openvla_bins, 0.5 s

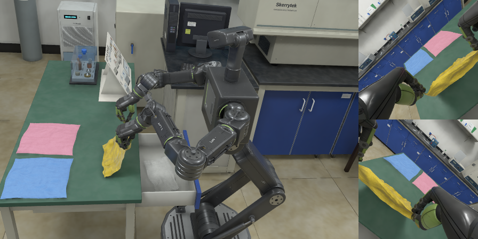R -255 5 1704, -12 84 53, -96 3 -27, 0, tips 16 33 124, 23 45 124, 7 46 125, -10 43 56, -22 42 51. L -224 106 1519, -15 83 54, 99 12 8, 0, tips 14 -41 124, 26 -46 124, 7 -47 126, -10 -43 56, -22 -42 51. Base. Camera 1918, 9 -83 -55

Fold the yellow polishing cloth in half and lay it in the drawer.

127 100 114 127 128 131 0 128 128 128 128 128 128 128 128 128 128 128 128 128 128 128 125 100 112 128 127 130 0 128 128 128 128 128 128 128 128 128 128 128 128 128 128 128 128 128 128
